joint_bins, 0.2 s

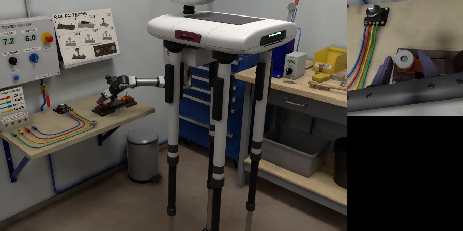R joints 60 67 -98 121 -153 62 54, 803 78 82, 74 20 -64, 27 -96 1, 52. Torso joints 591. Base. Camera -923 1227 880, 64 -66 -41, -72 -70 0

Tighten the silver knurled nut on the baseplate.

129 132 129 133 131 131 130 121 128 128 128 128
